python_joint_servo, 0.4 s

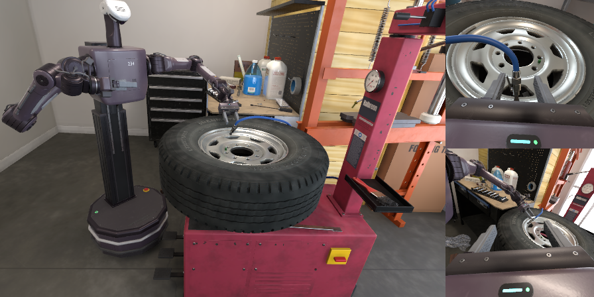R joints 11 52 17 129 -66 40 -131, 384 -121 1165, 8 99 -12, 95 -4 30, 90. L joints 99 93 -117 106 -16 14 -104, 557 372 953, 73 -45 -51, -52 -85 1, 54. Torso joints 698. Camera 1366 -640 1398, -59 69 -43, 74 67 6
right.servo_j([0.188, 0.908, 0.292, 2.246, -1.147, 0.693, -2.286])
right.gripper.move(0.090)
left.servo_j([1.730, 1.630, -2.049, 1.845, -0.271, 0.250, -1.823])
left.gripper.move(0.054)
torso.move(0.698)

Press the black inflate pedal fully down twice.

right.servo_j([-0.079, 0.887, 0.320, 2.290, -1.133, 0.431, -2.393])
right.gripper.move(0.030)
left.servo_j([1.862, 1.825, -1.954, 1.958, -0.494, 0.294, -1.852])
torso.move(0.700)
